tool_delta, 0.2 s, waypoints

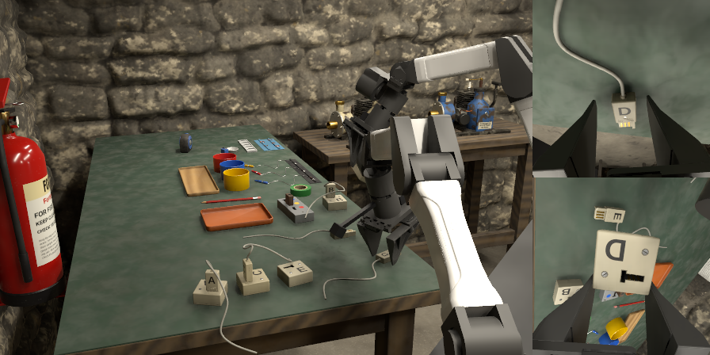R 220 375 1215, -56 83 -4, -74 -52 -44, 54. L 238 521 1036, 29 94 18, -58 2 82, 55. Camera 1357, -1 31 95, 100 3 0

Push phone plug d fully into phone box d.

R500500500500500500495 L500501502500500500500
